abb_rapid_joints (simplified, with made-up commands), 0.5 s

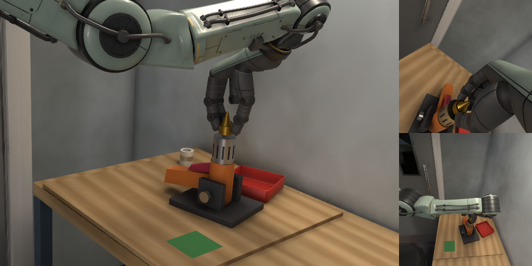R joints 13 56 48 39 -108 -91, 745 -34 184, -1 1 -100, 2 100 1, 16, tips 19 36 148, 31 75 150, 7 69 148, -14 49 72. Torso joints 729. Camera 24 -684 450, 68 68 -29, 72 -69 8
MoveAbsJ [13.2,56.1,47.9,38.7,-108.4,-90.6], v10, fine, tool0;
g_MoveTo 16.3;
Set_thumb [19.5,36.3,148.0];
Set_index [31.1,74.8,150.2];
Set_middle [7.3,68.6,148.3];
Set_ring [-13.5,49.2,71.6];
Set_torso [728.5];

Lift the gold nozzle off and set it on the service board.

MoveAbsJ [13.1,56.1,48.3,38.6,-108.8,-90.3], v10, fine, tool0;
g_MoveTo 1.1;
Set_thumb [19.6,48.8,144.9];
Set_index [29.0,63.8,147.2];
Set_middle [7.5,66.5,147.2];
Set_ring [-13.6,52.1,66.8];
